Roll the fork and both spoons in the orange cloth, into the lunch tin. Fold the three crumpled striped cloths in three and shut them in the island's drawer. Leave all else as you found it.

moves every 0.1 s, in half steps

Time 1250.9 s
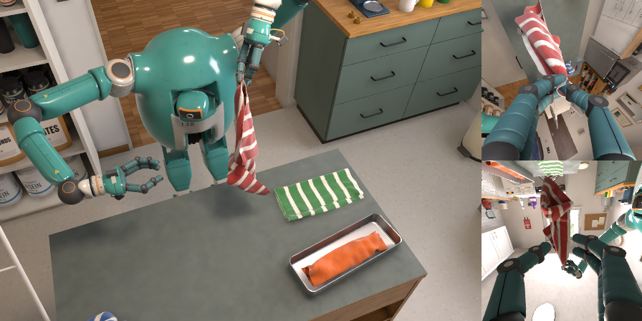C550 R433740442594503533467500594032t500475645i512524647m488524647e333720479 L497675466473581448530456415000t500504645i512499647m488497647e543660557

hold
hold
hold
hold
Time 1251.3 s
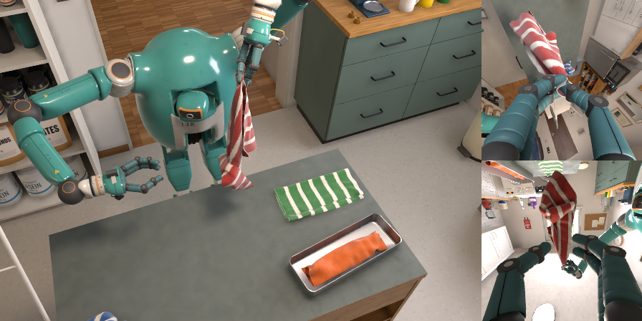C550 R433740442594503533467500594032t500475645i512524647m488524647e333720479 L497675466473581448530456415000t500504645i512499647m488497647e543660557

hold
hold
hold
hold
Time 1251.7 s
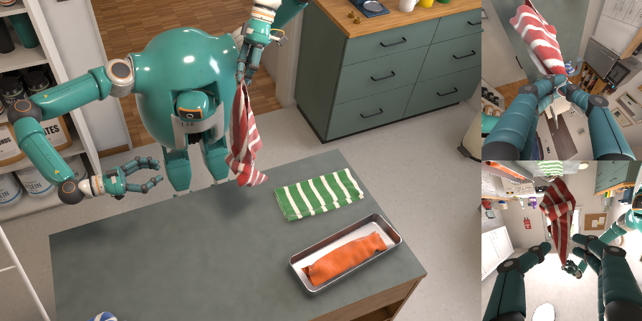C550 R433740442594503533467500594032t500475645i512524647m488524647e333720479 L497675466473581448530456415000t500504645i512499647m488497647e543660557

hold
hold
hold
hold
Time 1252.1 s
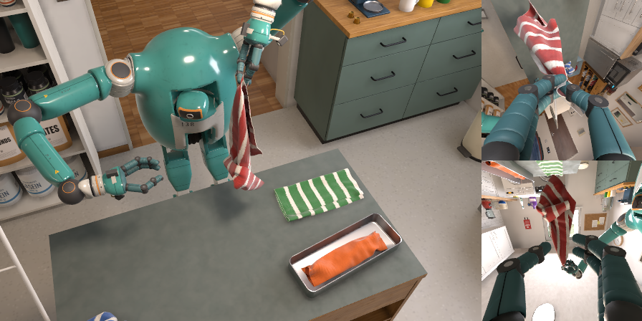C550 R433740442594503533467500594032t500475645i512524647m488524647e333720479 L497675466473581448530456415000t500504645i512499647m488497647e543660557

hold
hold
hold
hold
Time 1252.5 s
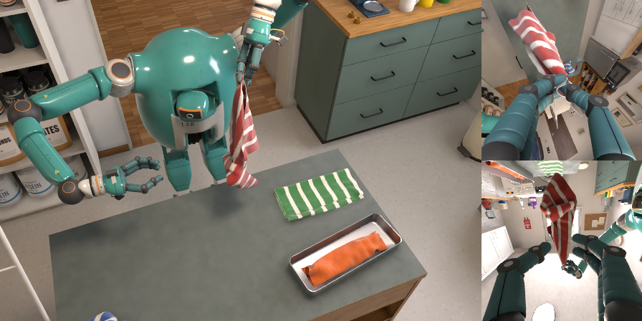C550 R433740442594503533467500594032t500475645i512524647m488524647e333720479 L497675466473581448530456415000t500504645i512499647m488497647e543660557

hold
hold
hold
hold
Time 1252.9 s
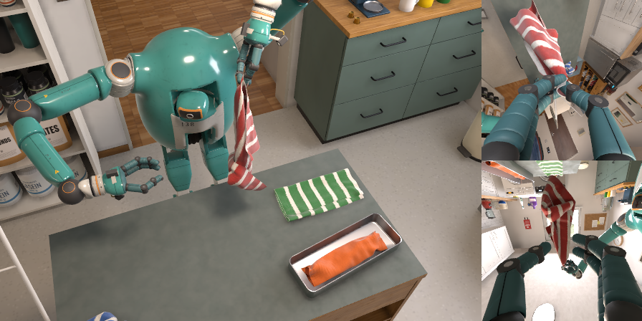C550 R433740442594503533467500594032t500475645i512524647m488524647e333720479 L497675466473581448530456415000t500504645i512499647m488497647e543660557

hold
hold
hold
hold
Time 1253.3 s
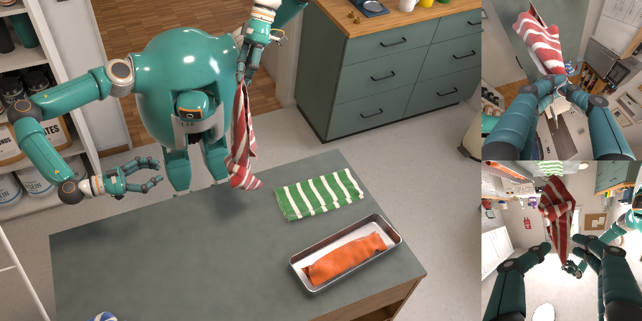C550 R433740442594503533467500594032t500475645i512524647m488524647e333720479 L497675466473581448530456415000t500504645i512499647m488497647e543660557

hold
hold
hold
hold
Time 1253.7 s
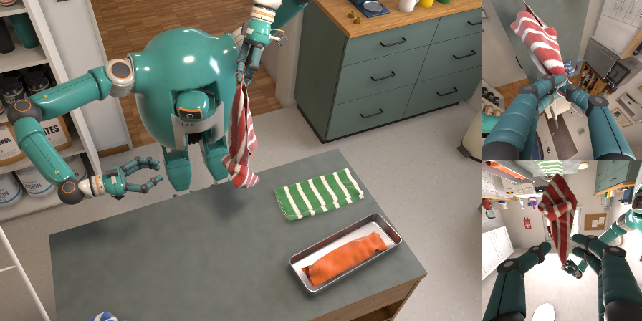C550 R433740442594503533467500594032t500475645i512524647m488524647e333720479 L497675466473581448530456415000t500504645i512499647m488497647e543660557

hold
hold
hold
hold
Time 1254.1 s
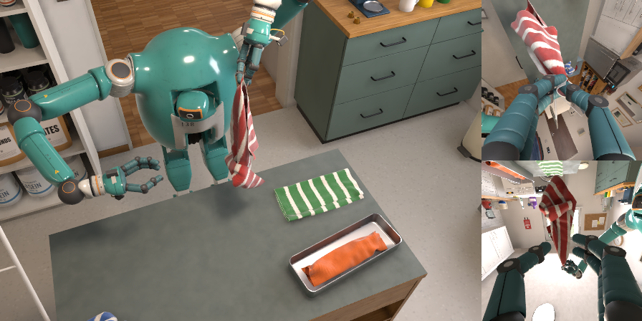C550 R433740442594503533467500594032t500475645i512524647m488524647e333720479 L497675466473581448530456415000t500504645i512499647m488497647e543660557

hold
hold
hold
hold
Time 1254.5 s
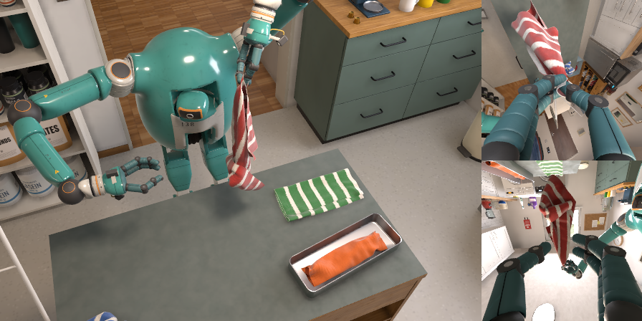C550 R433740442594503533467500594032t500475645i512524647m488524647e333720479 L497675466473581448530456415000t500504645i512499647m488497647e543660557

hold
hold
hold
hold
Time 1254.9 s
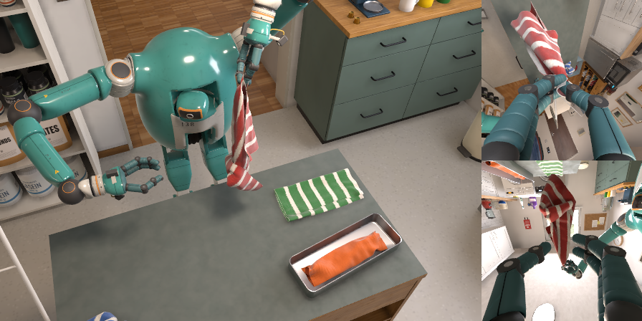C550 R433740442594503533467500594032t500475645i512524647m488524647e333720479 L497675466473581448530456415000t500504645i512499647m488497647e543660557

hold
hold
hold
hold
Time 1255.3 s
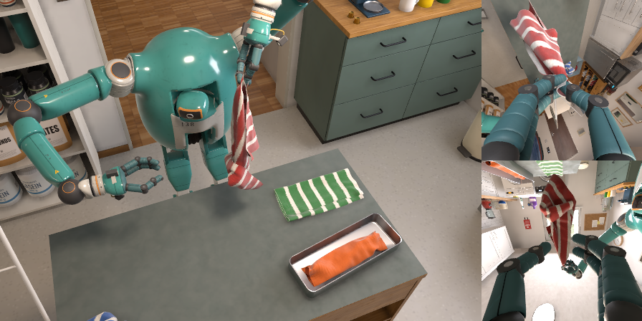C550 R433740442594503533467500594032t500475645i512524647m488524647e333720479 L497675466473581448530456415000t500504645i512499647m488497647e543660557

hold
hold
hold
hold
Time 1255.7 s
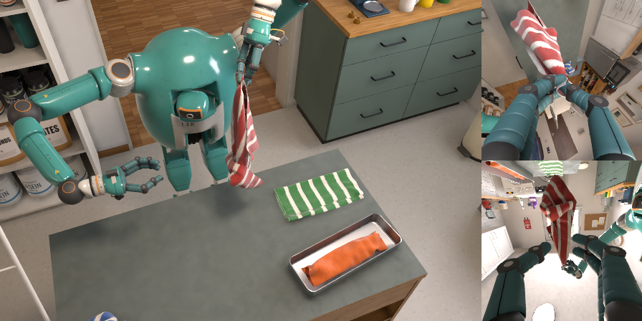C550 R433740442594503533467500594032t500475645i512524647m488524647e333720479 L497675466473581448530456415000t500504645i512499647m488497647e543660557

hold
hold
hold
hold
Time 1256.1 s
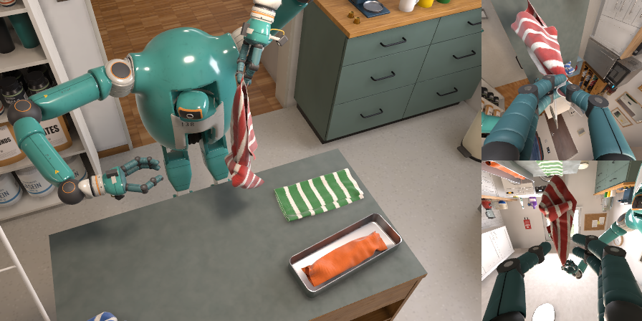C550 R433740442594503533467500594032t500475645i512524647m488524647e333720479 L497675466473581448530456415000t500504645i512499647m488497647e543660557

hold
hold
hold
hold
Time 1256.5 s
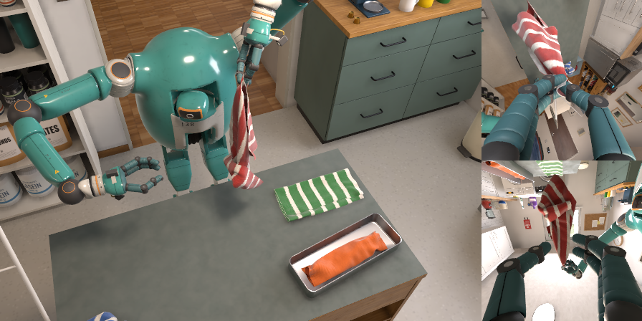C550 R433740442594503533467500594032t500475645i512524647m488524647e333720479 L497675466473581448530456415000t500504645i512499647m488497647e543660557

hold
hold
hold
hold
hold
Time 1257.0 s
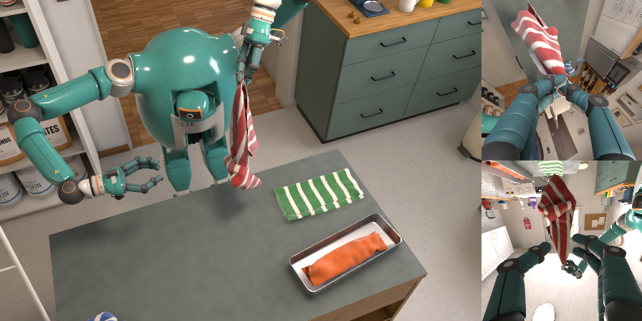C550 R433740442594503533467500594032t500475645i512524647m488524647e333720479 L497675466473581448530456415000t500504645i512499647m488497647e543660557

hold
hold
hold
hold
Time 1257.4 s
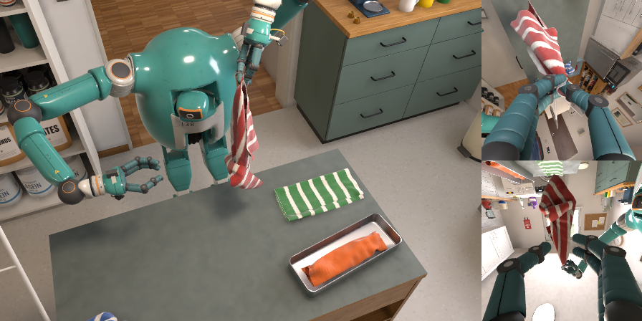C550 R433740442594503533467500594032t500475645i512524647m488524647e333720479 L497675466473581448530456415000t500504645i512499647m488497647e543660557

hold
hold
hold
hold
hold
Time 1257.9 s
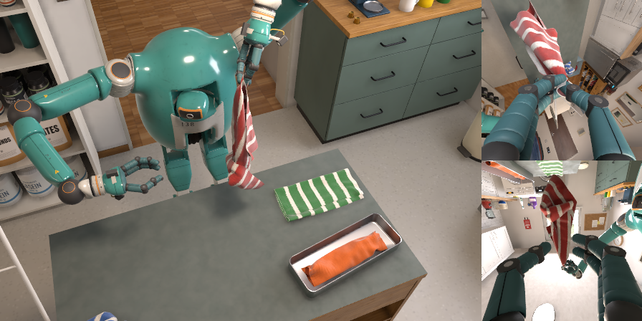C550 R433740442594503533467500594032t500475645i512524647m488524647e333720479 L497675466473581448530456415000t500504645i512499647m488497647e543660557

R501498504498500498500 L500500502500508500500
R503496506 L498500502500518500500
R503494506496500499500 L500502502500522500500
R503494506495500497500 L500502502500522500500
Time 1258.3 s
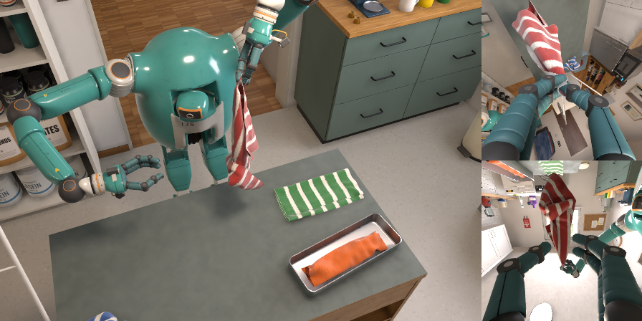C550 R434739443594503533467504594032t500475645i512524647m488524647e332720480 L497675467466581453517456412000t500504645i512499647m488497647e545663555

R505494507495500497500 L502502502500520500500
R505494507495500497500 L498500502500520500500
R503494507495500497500 L498502502502520500500
R505496505496500499500e500492502 L498502500500520500500
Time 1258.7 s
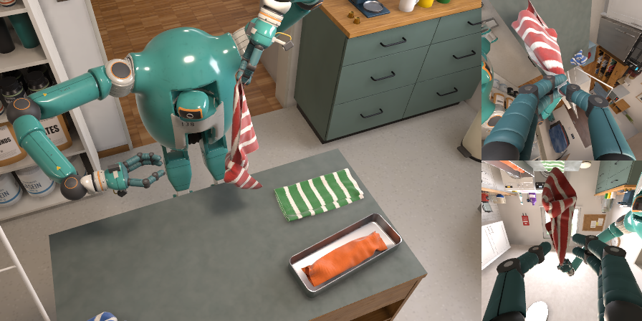C550 R435738445594502533467507594032t500475645i512524647m488524647e332719480 L496675468460581458505456410000t500504645i512499647m488496647e546664553

R505494507495500497500e500490502 L496502503500522500500
R508494509495500497500 L501502504500522500500
R508498509496500499500 L502504502500520500500
R505494507495498497500 L498500502500520500500
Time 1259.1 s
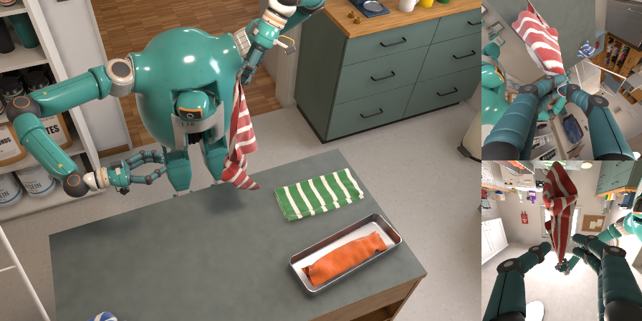C550 R436737447594501533467511594032t500475645i512524647m488524647e332718481 L497676469454581465491456411000t500504645i512499647m488496647e547666550

R505496507495498497500 L496500501500520500500
R505498507495500497500 L496502503502522500500
R505496507495500497500 L498502500500520500500
R507494507495500497500 L498502502500520500500
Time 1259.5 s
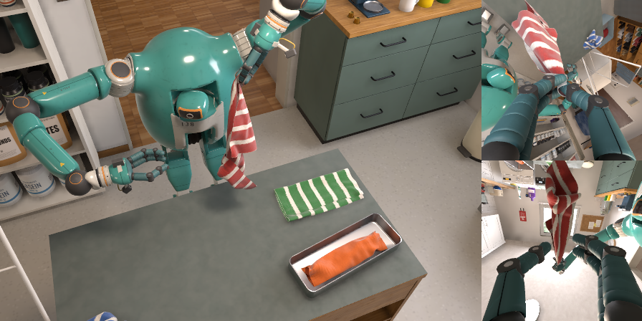C550 R437736448594500533467515593032t500475645i512524647m488524647e332718481 L496676470449581472477456413000t500504645i512499647m488496647e547668547

R508494509496500499500 L498502502500522500500
R508496509496500499500 L496502501502522500500
R507498507493500497500 L494502503502522500500
R508498509493500497500 L497502505500522500500
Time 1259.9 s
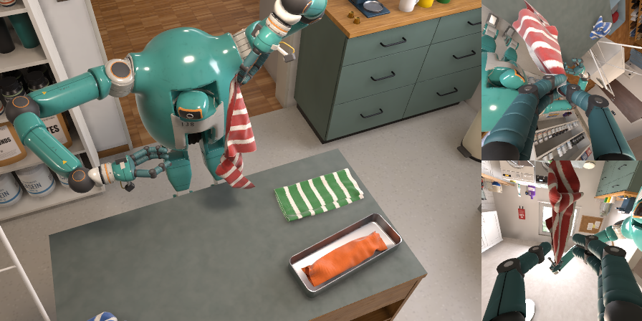C550 R439735450594500533467520592032t500475645i512524647m488524647e332718481 L495677471445581482463456418000t500504645i512499647m488497646e545669542

R508496511494500499500 L501500504500522500500
R510496510494500499500 L499500504500520500500
R510496510495500497500 L500504502500520500500
R512498510495500497500 L496502503500522500500
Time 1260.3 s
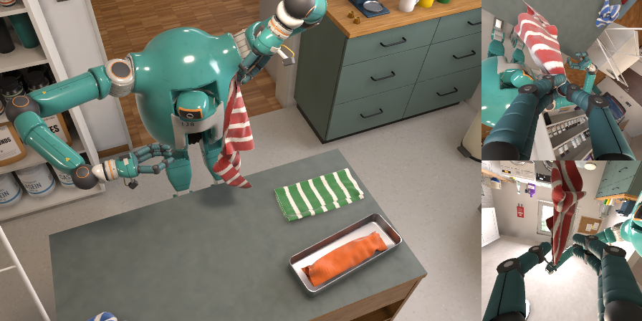C550 R442734453594500534467524591032t500475645i512524647m488524647e332718481 L495677472443581490450456425000t500504645i512498647m488497646e544671538

R512498510494500499500 L497500505500522500500
R510496510494500499500 L499502504500520500500
R512496512495500497500 L499502504500520500500
R512498512495500497500 L499502504500520500500
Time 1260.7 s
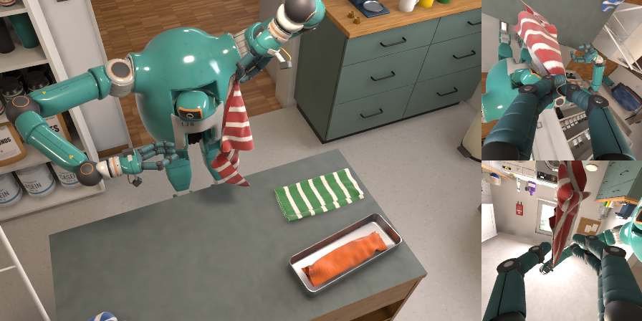C550 R444734455594500533468529590032t500475645i512524647m488524647e332718481 L495677473442581499439456434000t500504645i512498647m488497646e541672534

R512498512496500499500 L497502505500522500500
R514498511494500499500 L496502503500522500500
R514498511493500497500 L498502502502522500500
R514498511495500497500 L499502504502520500500e477498486
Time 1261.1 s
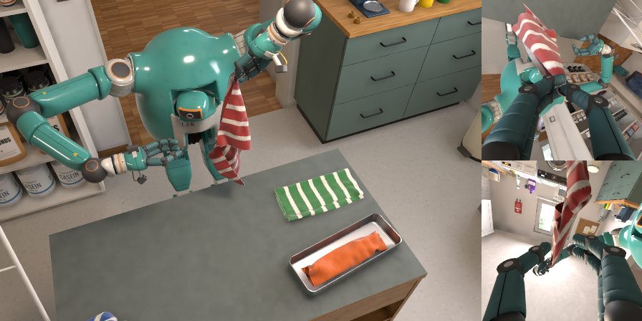C550 R447733457594500534468533589032t500475645i512524647m488524647e332718480 L494678474443581509429456445000t500504645i512498647m488497646e537673529

R512498510496500499500 L497502505500516500500
R508498509 L497500505500512500500e484490501
R507500507498500500500 L498504502500512500500e473474507
R507500505498500498500 L500502502500510500500e468468514
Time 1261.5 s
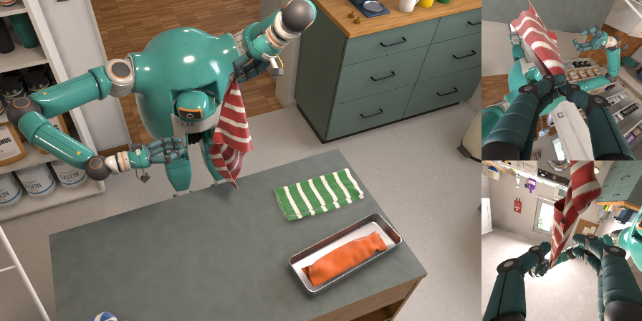C550 R449733459594500534468535588032t500475645i512524647m488524647e333719480 L494678475444581515424456452000t500504645i512499647m488497646e533670529

R503498504498500498500 L500496502e478478510
hold
hold
L502500500498500500500
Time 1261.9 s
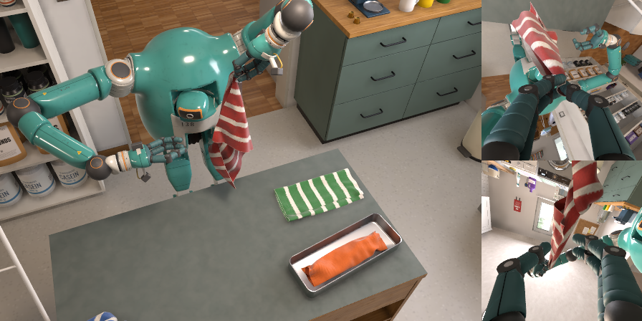C550 R449733459594500534469536588032t500475645i512524647m488524647e333719480 L494678475444581515423456453000t500504645i512498647m488497646e530667531

L502500500
hold
hold
hold
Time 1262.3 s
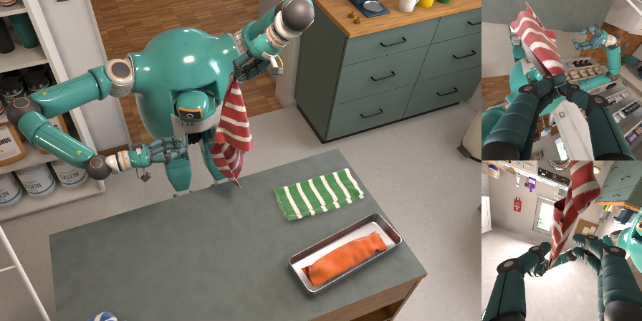C550 R449733459594500534469536588032t500475645i512524647m488524647e333719480 L494678475444581515424456453000t500504645i512498647m488497646e530667531

hold
hold
hold
hold
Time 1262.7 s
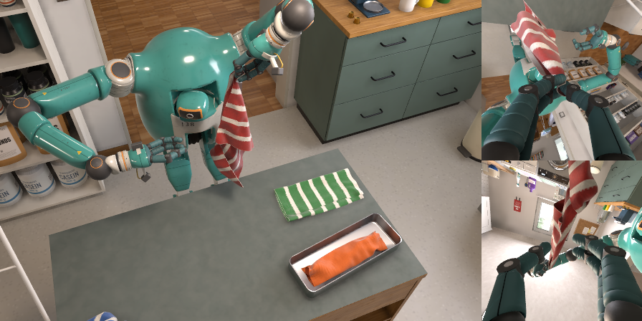C550 R449733459594500534469536588032t500475645i512524647m488524647e333719480 L494678475444581515424456453000t500504645i512498647m488497646e530667531

hold
hold
hold
hold
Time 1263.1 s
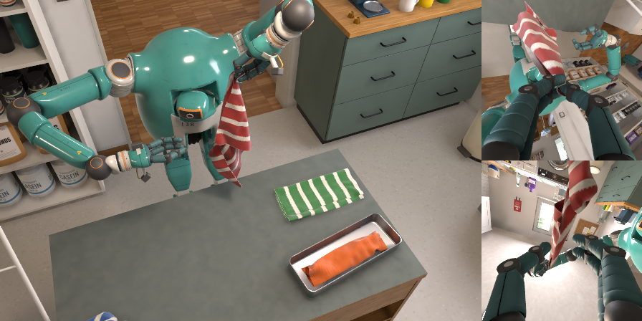C550 R449733459594500534469536588032t500475645i512524647m488524647e333719480 L494678475444581515424456453000t500504645i512498647m488497646e530667531

hold
hold
hold
hold
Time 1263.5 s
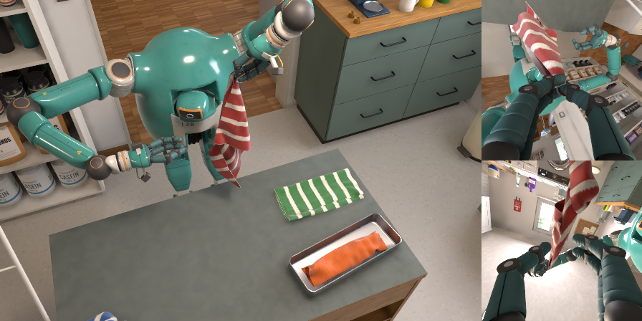C550 R449733459594500534469536588032t500475645i512524647m488524647e333719480 L494678475444581515424456453000t500504645i512498647m488497646e530667531

hold
hold
hold
hold
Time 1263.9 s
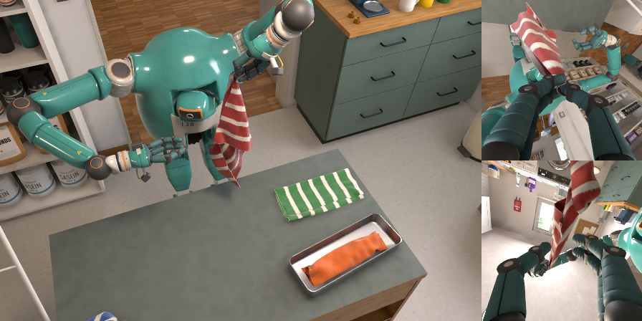C550 R449733459594500534469536588032t500475645i512524647m488524647e333719480 L494678475444581515424456453000t500504645i512498647m488497646e530667531

hold
hold
hold
hold
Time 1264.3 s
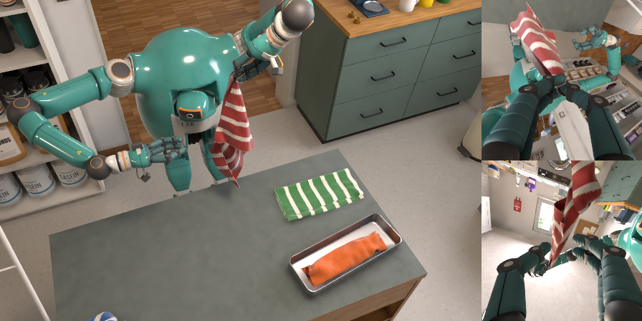C550 R449733459594500534469536588032t500475645i512524647m488524647e333719480 L494678475444581515424456453000t500504645i512498647m488497646e530667531

hold
hold
hold
hold
R517500503502500502500
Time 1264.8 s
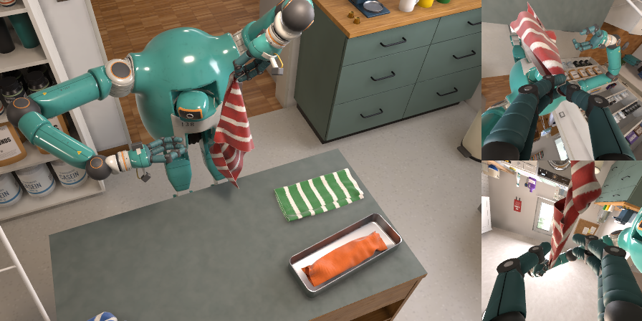C550 R450733459594500533469536588032t500475645i512524647m488524647e333719480 L494678475444581515424456453000t500504645i512498647m488497646e530667531

R532500506
R538500507504500501500
R538500507
R536500507504500501500
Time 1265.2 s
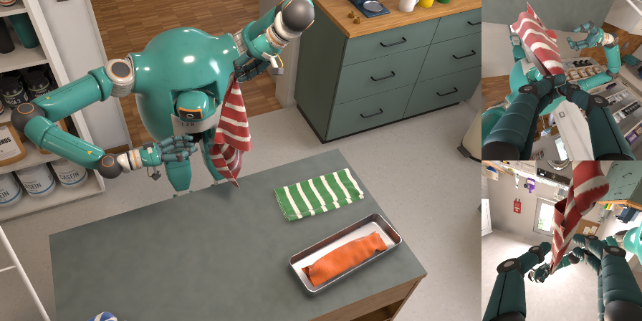C550 R458733461594500534468533589032t500475645i512524647m488524647e337720476 L494678475444581515423456453000t500504645i512498647m488497646e530667531

R536500507
R536500509502502502500e525500481
R534500508504502501500
R519500504
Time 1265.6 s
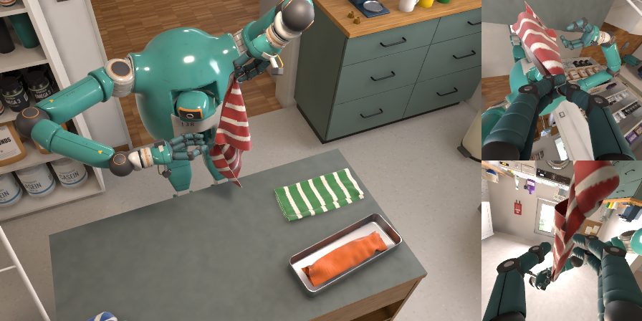C550 R465733463594500533468530590032t500475645i512524647m488524647e341721472 L494678475444581515423456453000t500504645i512498647m488497646e530667531

R506500501
R500500500
hold
hold
hold
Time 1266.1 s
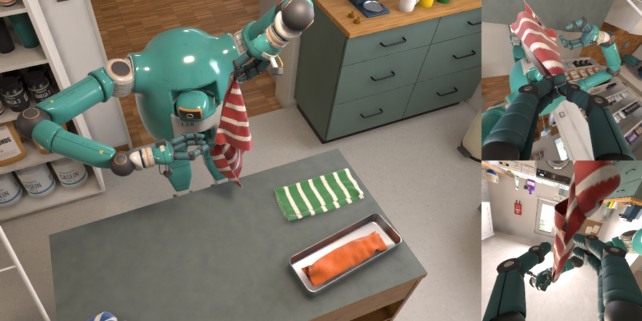C550 R466733463594500533469530590032t500475645i512524647m488524647e342721471 L494678475444581515423456453000t500504645i512498647m488497646e530667531

hold
hold
hold
hold
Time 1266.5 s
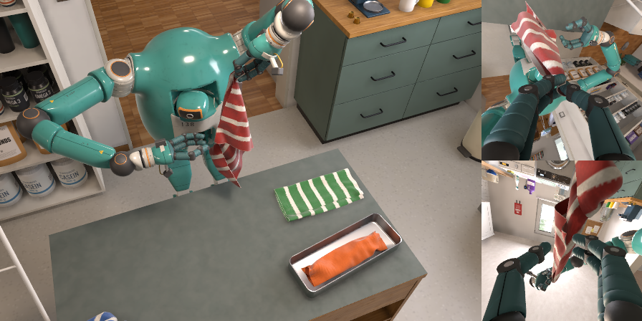C550 R466733463594500533469530590032t500475645i512524647m488524647e342721471 L494678475444581515424456453000t500504645i512498647m488497646e530667531

hold
hold
hold
hold
hold
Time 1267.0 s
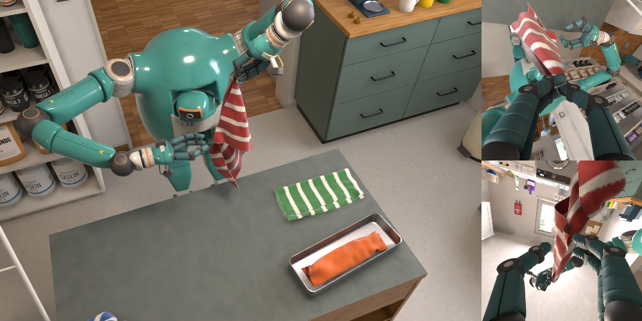C550 R466733463594500533469530590032t500475645i512524647m488524647e342721471 L494678475444581515424456453000t500504645i512498647m488497646e530667531

R507500505496500501500
R516498509494498499500
R518498511493498497500
R518498511
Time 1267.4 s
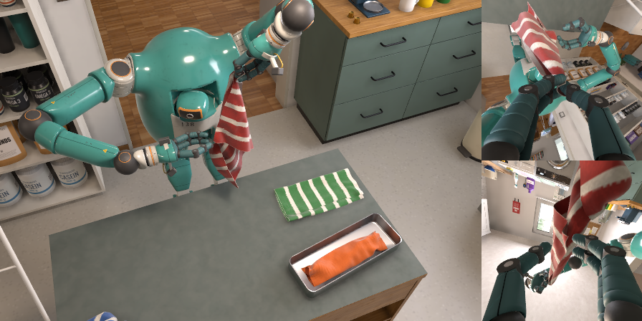C550 R469733465594500534468534588032t500475645i512524647m488524647e343722470 L494678475444581515424456453000t500504645i512498647m488497646e530667531

R518498511496500499500
R518498511494500499500
R518500511496498499500
R520500510498498498500
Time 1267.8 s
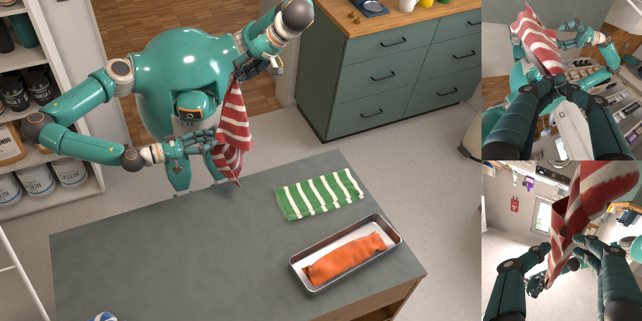C550 R473733467594500535468537587032t500475645i512524647m488524647e346723468 L494678475444581515423456453000t500504645i512498647m488497646e530667531

R520500508498498498500
R520498508498498498500
R520498506498498500500
R518500507498498500500
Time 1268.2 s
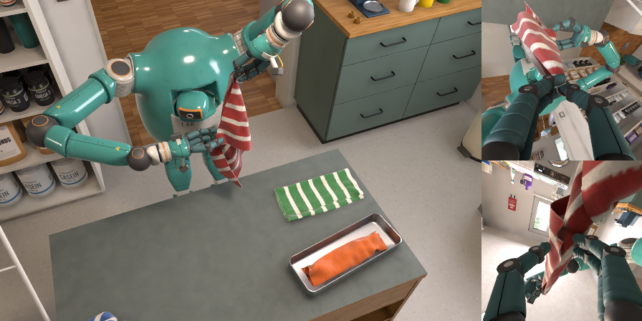C550 R477732469593501536466539586032t500475645i512524647m488524647e350724466 L494678475444581515423456453000t500504645i512498647m488497646e530667531

R511500506
hold
hold
hold
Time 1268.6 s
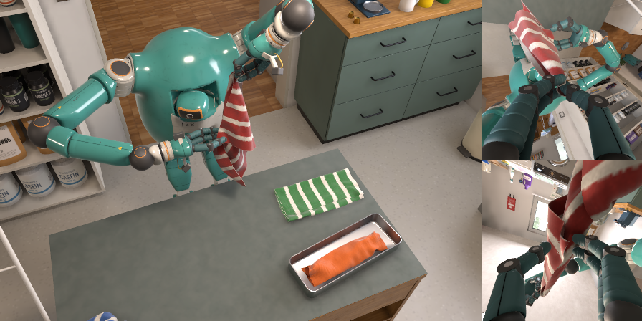C550 R478732469593501536466539586032t500475645i512524647m488524647e351724465 L494678475444581515423456453000t500504645i512498647m488497646e530667531

hold
hold
hold
Rt500505500i500494500m500494500
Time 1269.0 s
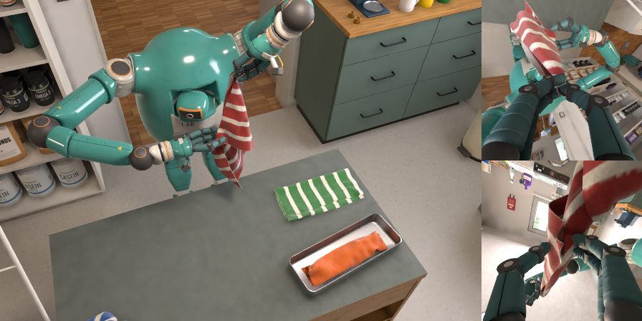C550 R478732469593501536466539586032t500475645i512524647m488524647e351724465 L494678475444581515424456453000t500504645i512498647m488497646e530667531

hold
Rt500505500i500494500m500494500
Rt500505500i500494500m500494500
Rt500505500i500494500m500494500
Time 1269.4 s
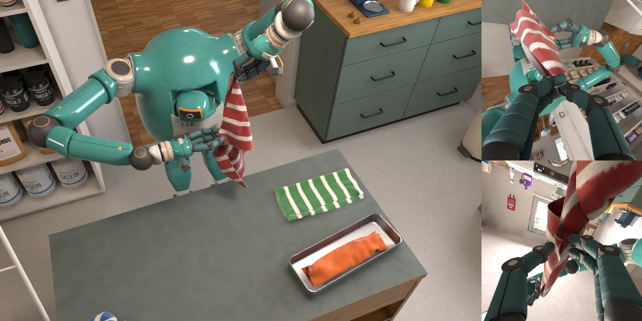C550 R478732469593501536466539586018t500482645i512517647m488517647e351724465 L494678475444581515424456453000t500504645i512498647m488497646e530667531

Rt500505500i500494500m500494500
Rt500505500i500494499m500494499
Rt500505500i500494499m500494499
Rt500505500i500494500m500494500
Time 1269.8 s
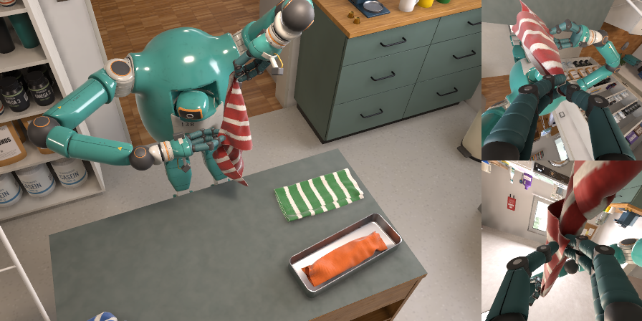C550 R478732469593501536466539586004t500488645i512509646m488509646e351724465 L494678475444581515424456453000t500504645i512498647m488497646e530667531

Rt500505500i500495500
Rt500505500i500495500m500495500
Rt500505500i500495500m500494500
Rt500505500i500494500m500494500
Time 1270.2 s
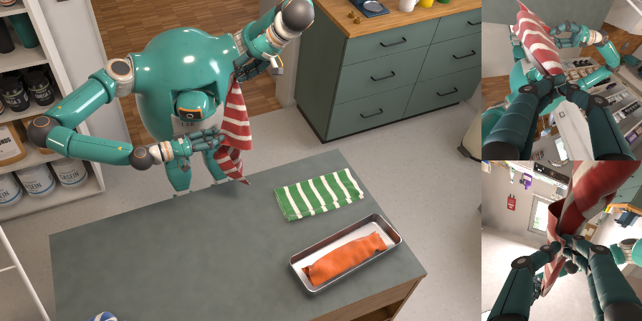C550 R478732469593501536466539586000t500491647i512507648m488506648e351724465 L494678475444581515424456453000t500504645i512498647m488497646e530667531

Rt500502499i500493499m500493499
Rt500513494i500490495m500490495
Rt500523488i500482491m500482491
Rt500531482i500477487m500477487
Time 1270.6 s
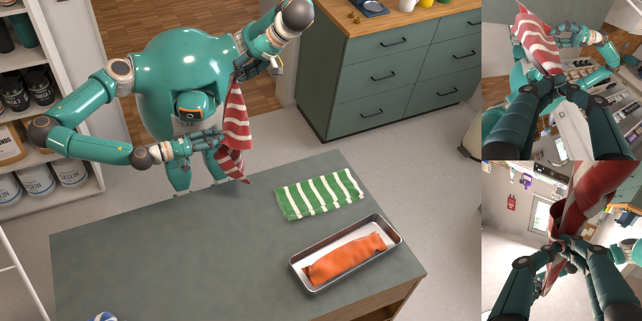C550 R478732469593501536466539586000t500492646i512504647m488503647e351724465 L494678475444581515423456453000t500504645i512498647m488497646e530667531

hold
hold
Rt500527483
hold
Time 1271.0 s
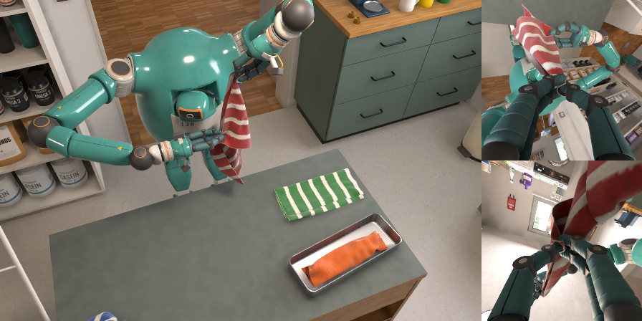C550 R478732469593501536466539586000t500493646i512504647m488503647e351724465 L494678475444581515423456453000t500504645i512498647m488497646e530667531

hold
Rm500479488
hold
hold
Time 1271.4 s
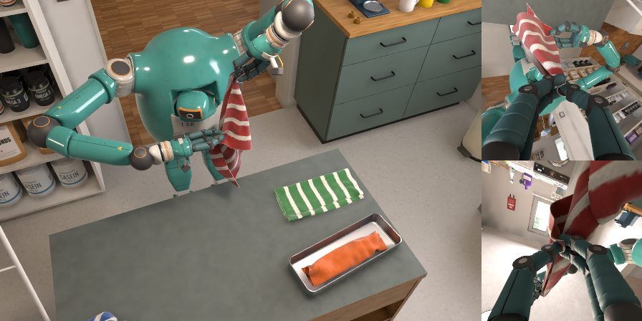C550 R478732469593501536466539586000t500493646i512504647m488503647e351724465 L494678475444581515423456453000t500504645i512498647m488497646e530667531

hold
hold
hold
hold
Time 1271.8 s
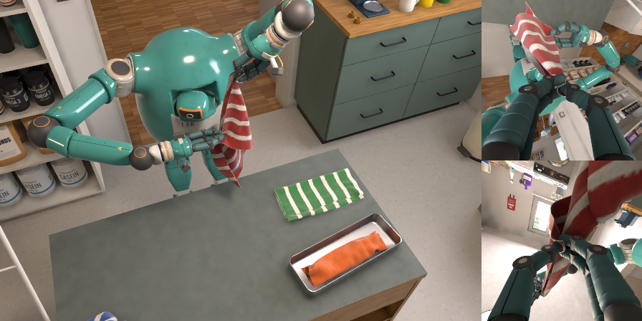C550 R478732469593501536466539586000t500493646i512504647m488503647e351724465 L494678475444581515423456453000t500504645i512498647m488497646e530667531

hold
hold
hold
hold
